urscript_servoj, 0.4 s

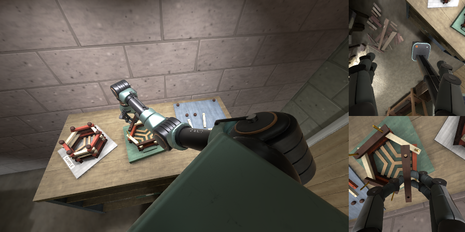R joints 42 -1 58 -1 -100 -35, 626 -229 1049, -1 0 -100, 81 58 -1, 9, tips 0 -13 145, 12 13 147, -12 14 146. L joints 6 146 117 -36 74 -75, 380 354 1441, 0 0 -100, 0 -100 0, 126, tips 0 75 145, 12 -74 147, -12 -74 147. Torso joints 925. Base. Head -45 50. Camera 109 -52 1683, 45 -45 -77, -71 -71 0
servoj([0.7411, -0.0150, 1.0085, -0.0117, -1.7535, -0.6148]) # right
rq_move(236) # right
set_thumb([0.000, -0.013, 0.145]) # right
set_index([0.012, 0.013, 0.147]) # right
set_middle([-0.012, 0.014, 0.146]) # right
servoj([0.1025, 2.5464, 2.0398, -0.6202, 1.2849, -1.3037]) # left
rq_move(0) # left
set_thumb([0.000, 0.075, 0.145]) # left
set_index([0.012, -0.074, 0.147]) # left
set_middle([-0.012, -0.074, 0.147]) # left
set_torso([0.925])
set_base([0.000, 0.000, 0.0000])
set_head([-0.7841, 0.8741])

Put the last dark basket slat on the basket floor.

servoj([0.7641, -0.0387, 0.9478, -0.0265, -1.7089, -0.6044]) # right
rq_move(255) # right
set_thumb([0.000, 0.012, 0.133]) # right
set_index([0.012, -0.008, 0.137]) # right
set_middle([-0.012, -0.008, 0.136]) # right
servoj([0.1026, 2.5451, 2.0396, -0.6206, 1.2856, -1.3035]) # left
set_base([0.000, 0.000, 0.0002])
set_head([-0.7818, 0.8732])
